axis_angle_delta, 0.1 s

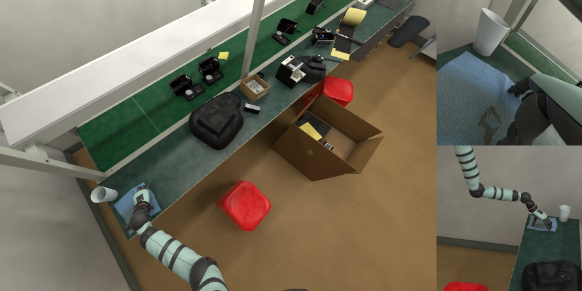R 335 383 763, 2 1 -100, 88 48 2, 96, tips 12 -11 123, 26 106 124, 5 109 125, -16 106 122, -40 102 103. Base. Camera 256 -9 1622, 36 -6 -93, -16 -99 0

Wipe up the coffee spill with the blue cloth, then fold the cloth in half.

position: -1.4 -1.5 -0.5; rotation: -0.51 0.78 0.36 0.3; thumb: 0.5 0.1 0.1; index: 0.0 0.0 0.0; middle: 0.0 -0.1 0.0
base: 0.0 0.0 0.0
